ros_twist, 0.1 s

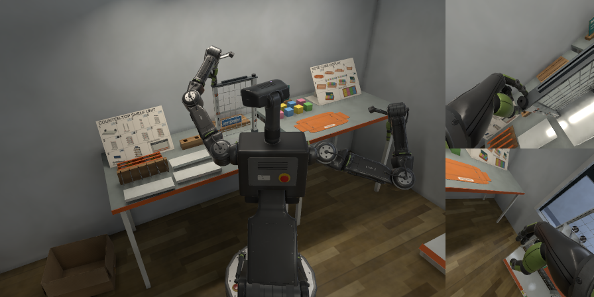R 290 -581 1006, 7 -5 -100, 86 -50 8, 42, tips 15 18 124, 24 75 125, 6 75 125, -10 40 66, -21 39 59. L 596 314 1192, 0 0 -100, -91 -42 0, 4, tips -1 -34 124, 31 -61 126, 6 -44 69, -10 -42 61, -21 -41 56. Base. Camera -1066 41 1798, 84 13 -53, 11 -99 -7

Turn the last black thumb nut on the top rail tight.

right_twist: {linear: {x: 0.000, y: 0.000, z: 0.000}, angular: {x: 0.00, y: 0.00, z: 0.00}}
right_gripper: {position: 0.042}
right_thumb: {thumb_x: 0.000, thumb_y: 0.000, thumb_z: 0.000}
right_index: {index_x: 0.000, index_y: 0.000, index_z: 0.000}
right_middle: {middle_x: 0.000, middle_y: 0.000, middle_z: 0.000}
right_ring: {ring_x: 0.000, ring_y: 0.000, ring_z: 0.000}
right_little: {little_x: 0.000, little_y: 0.000, little_z: 0.000}
left_twist: {linear: {x: 0.000, y: 0.000, z: 0.000}, angular: {x: 0.00, y: 0.00, z: 0.00}}
left_gripper: {position: 0.015}
left_thumb: {thumb_x: 0.067, thumb_y: 0.024, thumb_z: -0.001}
left_index: {index_x: -0.055, index_y: -0.019, index_z: 0.003}
left_middle: {middle_x: 0.000, middle_y: 0.000, middle_z: 0.000}
left_ring: {ring_x: 0.000, ring_y: 0.000, ring_z: 0.000}
left_little: {little_x: 0.000, little_y: 0.000, little_z: 0.000}
cmd_vel: {linear: {x: 0.000, y: 0.000}, angular: {z: 0.00}}
